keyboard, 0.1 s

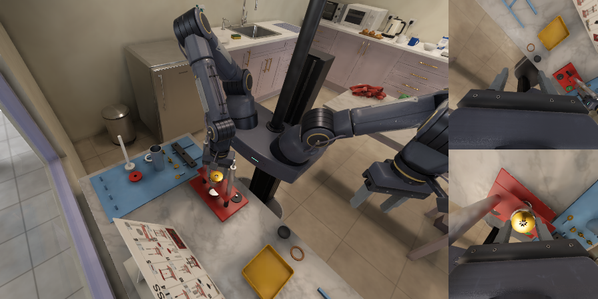R 29 618 492, 0 100 -1, -99 0 12, 50. L 392 397 253, 0 100 0, -99 0 12, 63. Base. Camera 762, 7 70 72, 100 -9 0

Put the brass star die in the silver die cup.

R> f2 x4
